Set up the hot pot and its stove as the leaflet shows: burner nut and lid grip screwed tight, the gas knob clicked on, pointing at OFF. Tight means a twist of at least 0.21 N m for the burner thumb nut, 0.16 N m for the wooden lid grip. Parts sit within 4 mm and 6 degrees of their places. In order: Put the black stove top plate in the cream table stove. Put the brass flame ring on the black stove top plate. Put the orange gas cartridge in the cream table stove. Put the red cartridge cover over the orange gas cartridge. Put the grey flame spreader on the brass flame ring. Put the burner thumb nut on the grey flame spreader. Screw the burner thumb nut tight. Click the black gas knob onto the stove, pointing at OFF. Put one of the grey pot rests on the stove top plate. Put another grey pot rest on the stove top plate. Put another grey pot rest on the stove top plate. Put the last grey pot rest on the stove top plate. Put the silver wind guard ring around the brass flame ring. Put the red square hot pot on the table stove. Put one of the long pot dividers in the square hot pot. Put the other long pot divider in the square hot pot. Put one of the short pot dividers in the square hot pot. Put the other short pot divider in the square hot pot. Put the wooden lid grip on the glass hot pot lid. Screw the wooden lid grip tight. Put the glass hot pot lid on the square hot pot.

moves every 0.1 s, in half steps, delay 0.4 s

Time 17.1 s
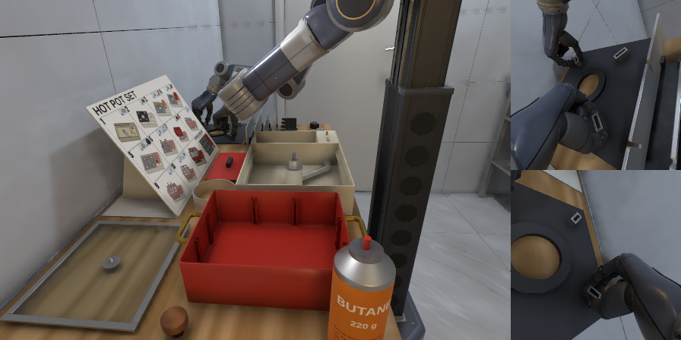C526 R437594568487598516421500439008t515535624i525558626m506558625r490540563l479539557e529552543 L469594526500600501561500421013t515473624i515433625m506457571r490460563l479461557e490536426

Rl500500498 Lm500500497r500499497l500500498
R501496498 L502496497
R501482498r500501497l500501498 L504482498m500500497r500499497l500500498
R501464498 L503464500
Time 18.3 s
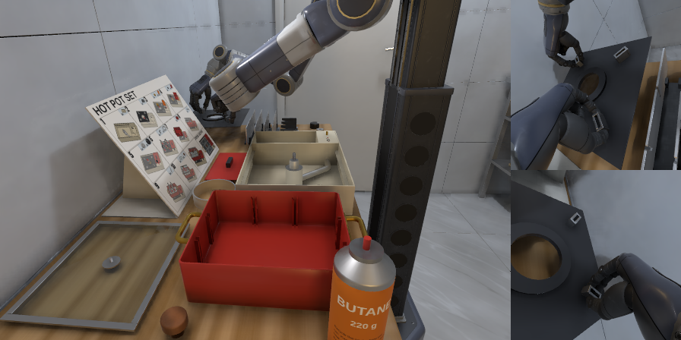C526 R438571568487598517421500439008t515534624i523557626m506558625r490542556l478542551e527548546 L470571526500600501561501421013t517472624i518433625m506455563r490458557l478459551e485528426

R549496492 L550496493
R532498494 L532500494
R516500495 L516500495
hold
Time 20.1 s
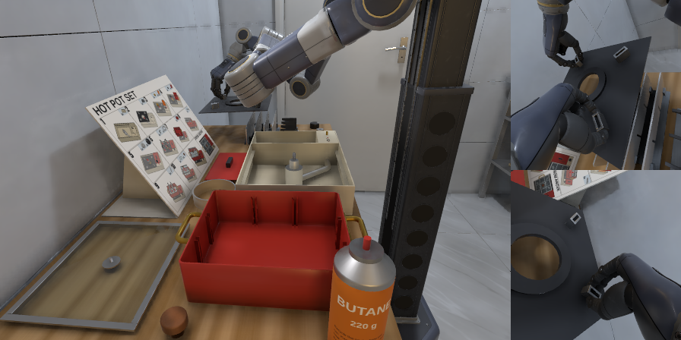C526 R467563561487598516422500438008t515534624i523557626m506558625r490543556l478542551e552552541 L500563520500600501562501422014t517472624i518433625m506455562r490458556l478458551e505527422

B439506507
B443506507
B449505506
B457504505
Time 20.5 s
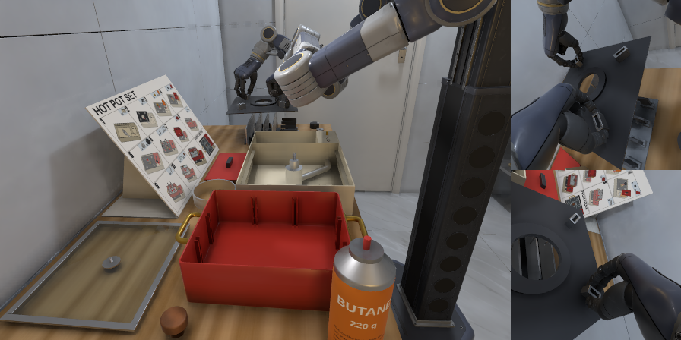C526 R495563552487598516423500436008t515534624i525557626m506558625r490543556l478542551e577552535 L529563512500600501564501423014t517472624i518433625m506455562r490458556l478458551e533527415

Lt503473490r500499500 B466503504
B476502503
B487501501
hold
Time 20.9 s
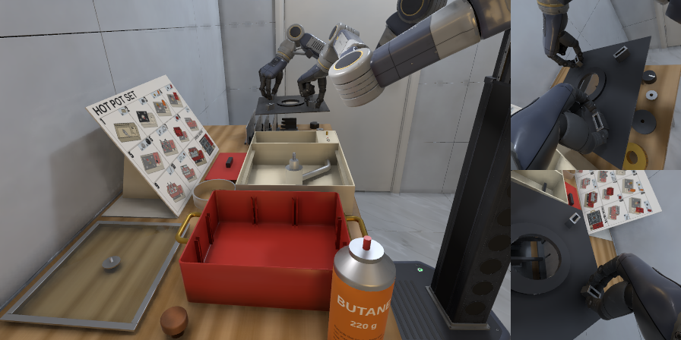C526 R514563547486598516424500435008t515534624i525557626m506558625r490543556l478542551e598552531 L549563507500600501566501425014t517472624i518433625m506455562r490458556l478458551e556527409

hold
hold
hold
hold
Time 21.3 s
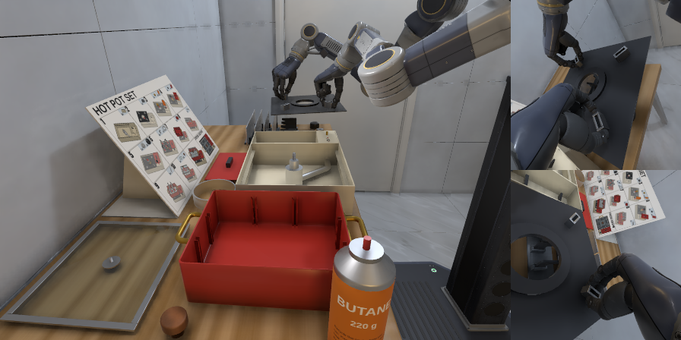C526 R522563545486598516425500434008t515534624i525557626m507558625r490543556l478542551e605552529 L557563505500600501566501425014t518473624i518433625m506455562r490457556l478458551e563527408

hold
hold
hold
R497496480 L497498480
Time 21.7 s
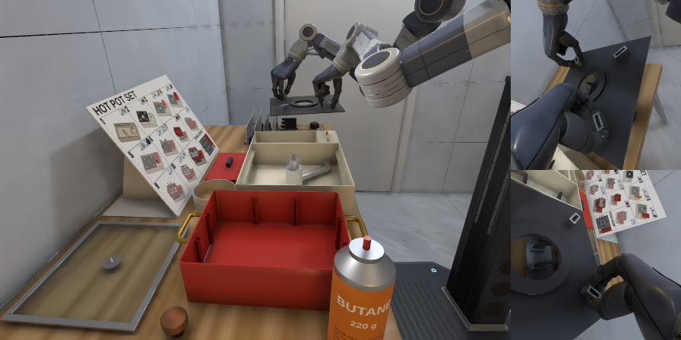C526 R522563545486598516425500434008t515534624i525557626m507558625r490543556l478542551e605552529 L556563505500600501566500425014t518473624i518433625m506455562r490457556l478458551e563527408

R496496459 L494496458
R491496436t504528488 L489496434500502500500
R485494416500502500500 L484496415e498518423
R484496405 L482498404e502516411
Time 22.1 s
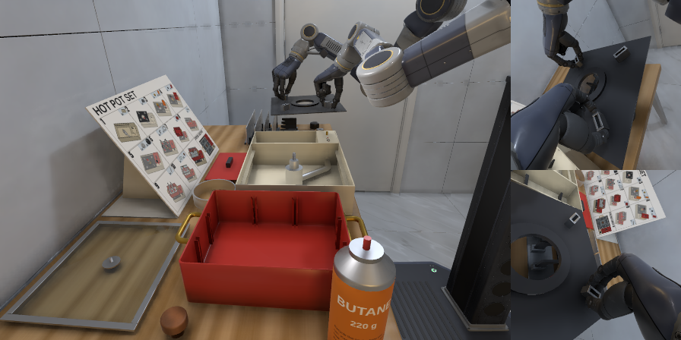C526 R522563545486598516425500434008t515534624i525557626m507558625r490543556l478542551e605552529 L557563505500600501566501425014t518472624i518433626m506455562r490457556l478458551e563528407

R483496402 L480498400500502500500e509518404
R483496402500502500500 L480498400e517516405
R482496401 L480498400e524514408
R483496400 L480498400498502499500e531512408
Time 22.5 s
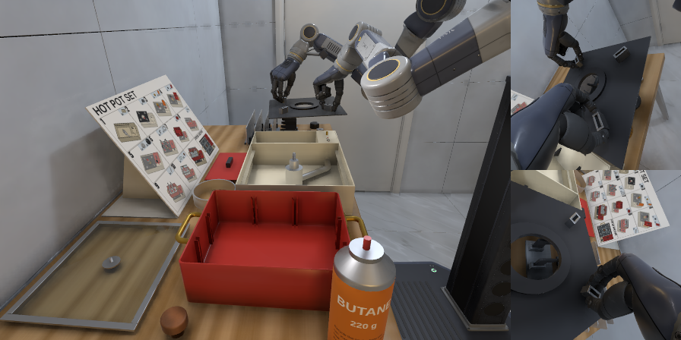C526 R518563527487598516424500435008t515534624i525557626m507558625r490543556l478542551e604555523 L553563487500600501565501424014t518472624i518433626m506455562r490457556l478458551e563532390

R483498400499502502500 L481498398e537508410
R483496400 L480496397500502500500e545506414
R483496400 L479496399e550502417
R482496401 L480498400498502499500e552498424
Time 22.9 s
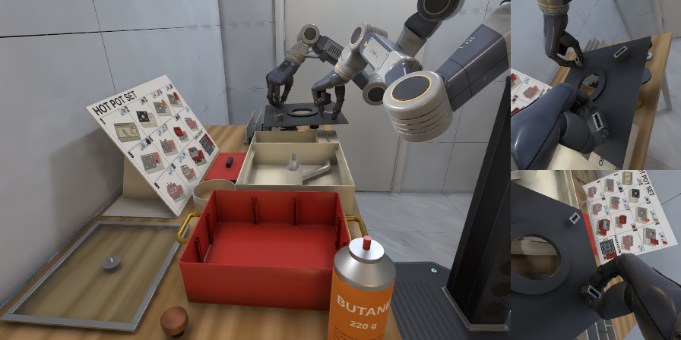C526 R514563508487598516423500436008t515534624i525557626m507558625r490543556l478542551e601556518 L548563467500600501565501424014t518472624i518433626m506455562r490457556l478458551e569536369

R482496401500502500500 L480498400e556496429
R483498402 L480498400500502500500e559494434
R483496402 L480496400500504500500e559492442
R483496402500502503500 L480496400e556488449
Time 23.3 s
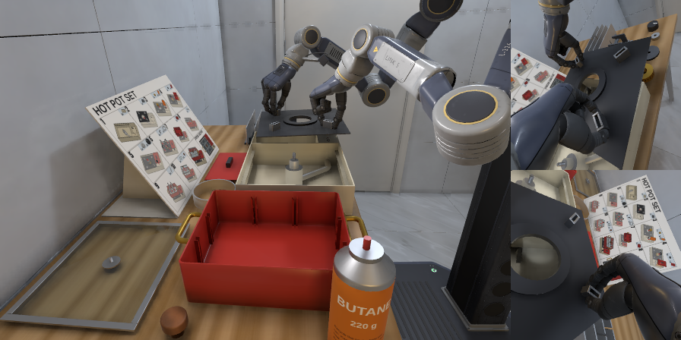C526 R510563485487598516423500437008t515534624i525557626m507558625r490543556l478542551e595555513 L543563445500600501564501423014t518473624i518433626m506455562r490457556l478458551e580537350

R484496405 L479498402e552488457
R485498414 L482500411e547490468
R487502428 L485502426497502500500e537492478
R494510458 L492510457e523498490
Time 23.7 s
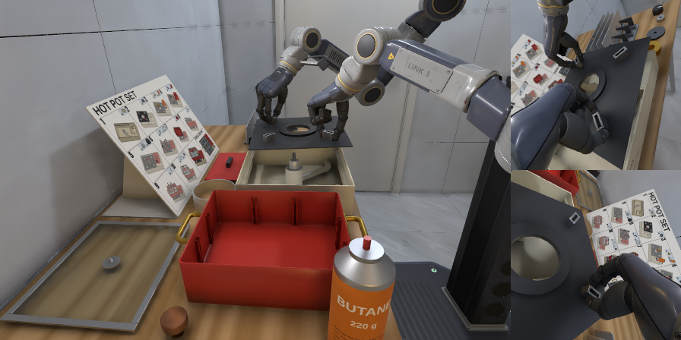C526 R505562463487598516422500437008t515534624i525557626m507558625r490543556l478542551e586551506 L539563422500600501562501422014t518473624i518433626m506455562r490457556l478458551e595536336

R500518487 L498518486e511506498
R502514501497502500500 L502512501e503506502
Le500502500
hold
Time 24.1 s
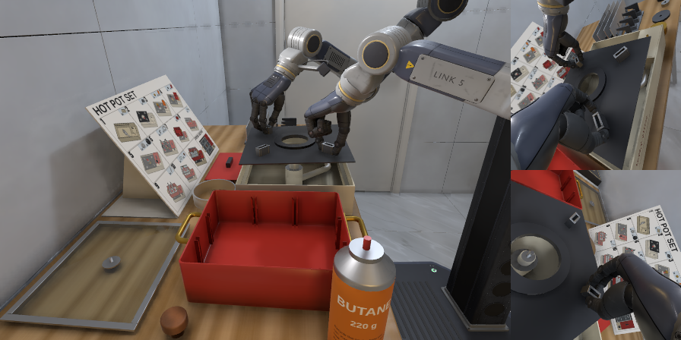C526 R502563445487598517422500438008t515534624i525557626m507558625r490543556l478542551e581547499 L534564404499600501562501421014t518473624i518433626m506455562r490457556l478458551e604535331

L503498500
hold
hold
R504496505 L502498504
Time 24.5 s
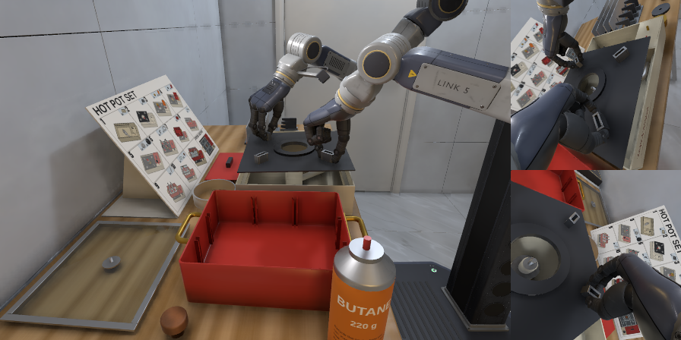C526 R501566444487598516421499439008t515534624i525557626m507558625r490543556l478542551e581548499 L534566403500600500561500421014t518473624i518433626m506455562r490457556l478458551e604535331

R502496507t505529487 L504498505
L504498505
hold
hold
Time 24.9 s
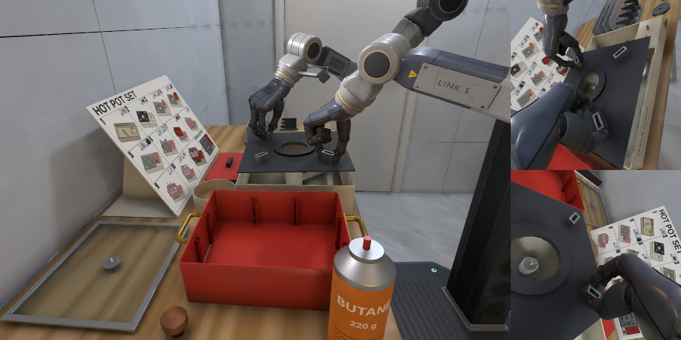C526 R502566444487598516421499439008t515534624i525557626m507558625r490543556l478542551e582548499 L534566403500600500561500421014t518473624i518433626m506455562r490457556l478458551e604535331

hold
R506506499497502500500 L502502497497502500500
R507516498494504501500 L502508494494504501500
R506524499494502498500 L502514494494502498500
R503526500 L503516500495500496500
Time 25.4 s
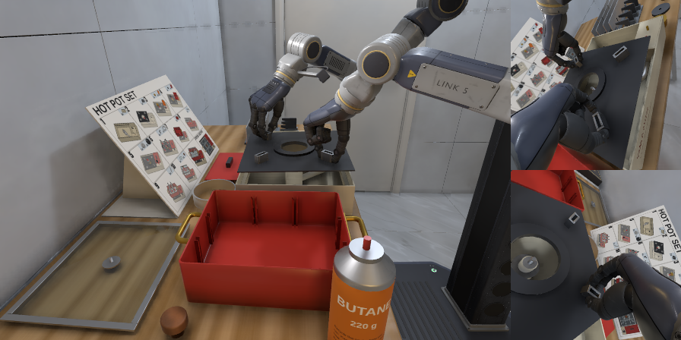C526 R501566445487598516421499439008t516535624i525557626m507558625r490543556l478542551e582548499 L534566403500600500561500421014t518472624i518433626m506455562r490457556l478458551e604536331

R502522501498500499500 L503516502
R503516502 L502514501
R501508506 L499508504
R497500508 L500502507
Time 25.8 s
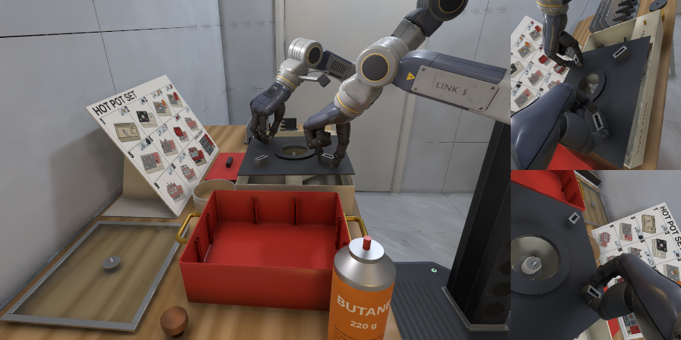C526 R502571444488598513420498440008t516535624i525557626m507558625r490543556l478542551e584550499 L534569402501600497560497420014t518472624i518433626m506455562r490457556l478458551e604535332

R497496508 L498498509
R497498508 L497498508
L499500504
R500500503500500503500 L500504503500500503500
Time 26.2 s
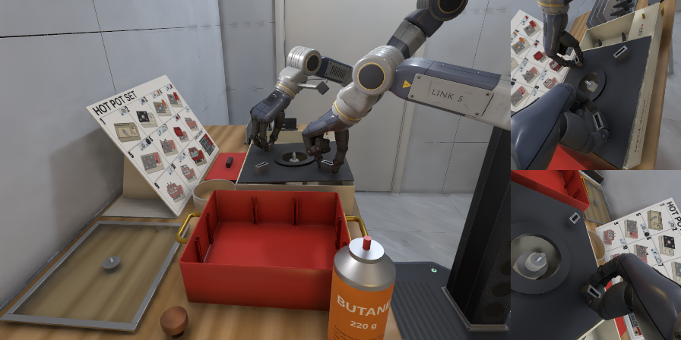C526 R502574445488599513420498440008t516535624i525557626m507558625r490543556l478542551e585551499 L534572403501600496560496420014t518472624i518433626m506455562r490457556l478458551e604537332

R500502503502500504500 L502510501502500504500
R502504501505500504500 L502512501505500504500
R503508500 L501514498505500504500
R502510497503502502500 L502516497
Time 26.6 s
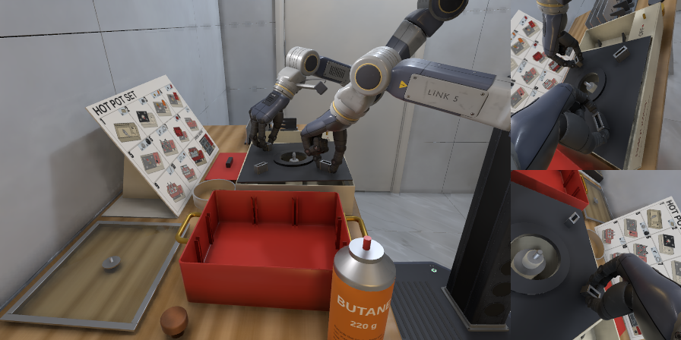C526 R501574445488599513420498440008t516534624i525557626m507558625r490543556l478542551e585551499 L533572403501600496560497420014t518473624i518433625m506455562r490457556l478458551e603537333

R504514498 L504516498e508504499
R503514500 L503514500e504502498
R502510501 L503510500e503502500
R503504502 L503506500e502502501
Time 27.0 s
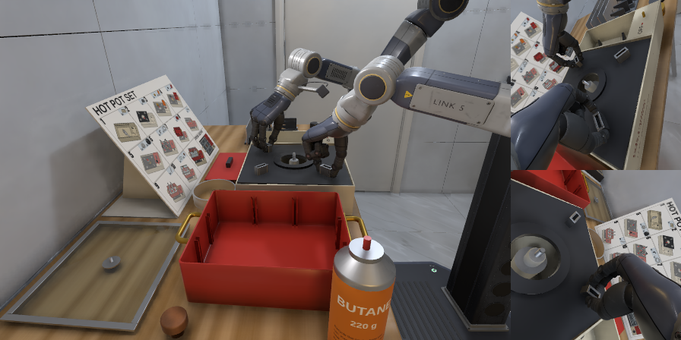C526 R502576445486598515420498440008t516534624i525557626m507558625r490543556l478542551e586552499 L534576403498600499560501420014t518473624i518433625m506455562r490457556l478458551e608540334

R503502502 Le500502500
hold
hold
hold
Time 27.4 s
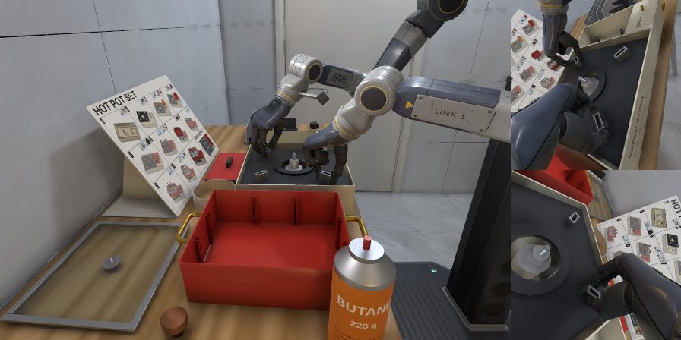C526 R502579445486598516420498440008t516535624i525557626m507558625r490543556l478542551e587553499 L534579403498600499560501420014t518473624i518433626m506455562r490457556l478458551e609540334

Re493494510
R502498501e484484528
Re478476536
Re477474538
Re474470538
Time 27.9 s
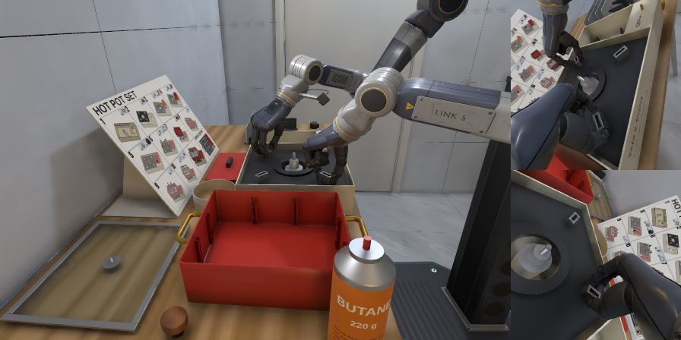C526 R502579445486598516420498440008t516535624i525557626m507558625r490543556l478542551e587553500 L534579403498600499560501420014t518473624i518433626m506455562r490457556l478458551e609541334

Re474466538
Re472462537
Re472458534
Re472454531
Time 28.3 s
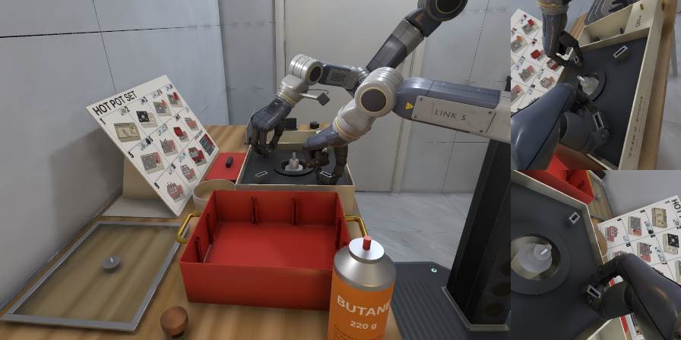C526 R502579445486598516420498440008t516535624i525557626m507558625r490543556l478542551e582547508 L534579403498600499560501420014t518473624i518433626m506455562r490457556l478458551e609540334

Re471452528
Re477462520
hold
hold
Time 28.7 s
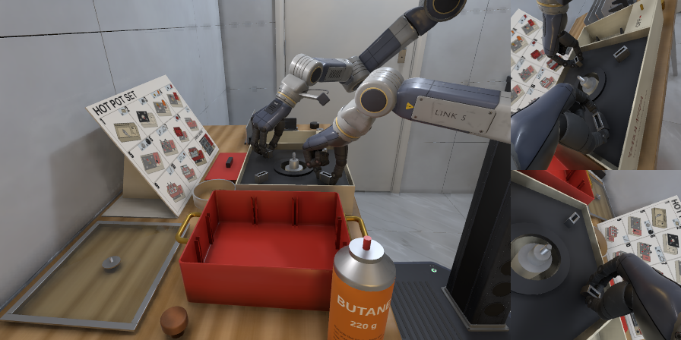C526 R502579445486598516420498440008t516535624i525557626m507558625r490543556l478542551e576538516 L534579403498600499560501420014t518473624i518433626m506455562r490457556l478458551e609540334

Rt504527489 Lt502474491i502527489
R502500501t502513496i498493498m499494498 L503500502t501487497i500513496
Rt500499500i500501500m500501500 Lt500501500i499500500
Rt500499500i500502500m500502500 Lt499502500i499498500
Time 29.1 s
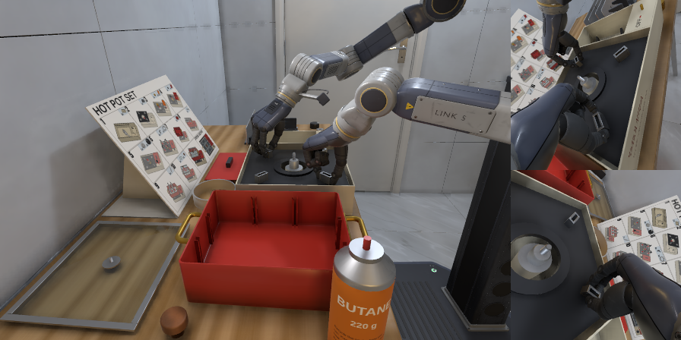C526 R502579445486598516420498440008t516535624i525557626m507558625r490543556l478542551e573533518 L534579403498600499560501420014t518473624i518433626m506455562r490457556l478458551e609541334

Rt500498500i500503500m500503500 Lt500503500i500497500
Rt500497500i500504500m500503500 Lt500503500i500497500
Rt500493500i500509500m500507500r500498502l500499502 Lt499508500i499493500m500501503r500502502l500501502
Rt500494500i500509500m500505500r500499504l501498503 L502500501502500501500t498508500i498492500m500502507r500502504l500501503
Rt500497500i499508499r500498507l501498505 Lt498506500i498491500m500502508r500502507l501502506
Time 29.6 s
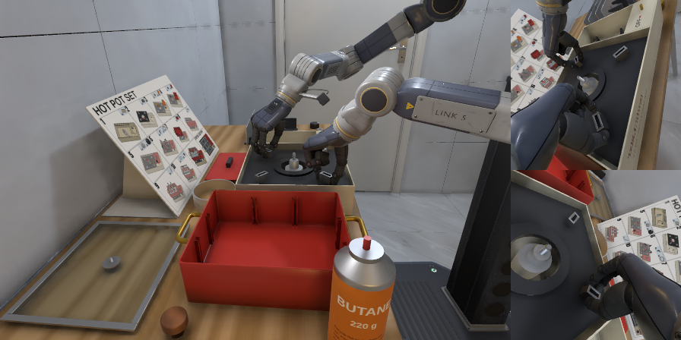C526 R502579445486598516420498440013t516532624i525559626m506560625r490543556l478542551e573533518 L534579403498600499560501420018t518475624i519431626m506455562r490457556l478458551e609541334

Ri498505499l500499503 Lt497503500i497496500m500501507l501501504
Ri498501500r500499503l500500502 Li498502500m500500505r500500503
R502484501i499498500r500500502l500500502 L501486498r500500502l500500502
R503462502t500499500i500499501m500502500r500500502 L501464498t498503500i500501500m500499502r500500502
